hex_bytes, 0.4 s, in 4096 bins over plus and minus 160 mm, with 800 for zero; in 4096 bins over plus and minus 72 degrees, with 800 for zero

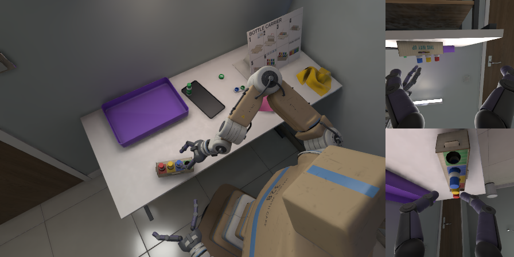R -29 842 283, -65 76 0, -1 0 -100, 44, tips 0 -31 146, 0 29 146. L -56 888 57, -58 26 77, -80 0 -60, 126, tips 0 101 127, 0 -100 130. Base. Camera 963, 2 89 45, 100 -2 0

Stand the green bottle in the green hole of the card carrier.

84630A7008AD7FD8CEA7380080E8018008008007FE7FA801800800800000800800800800800800800800800
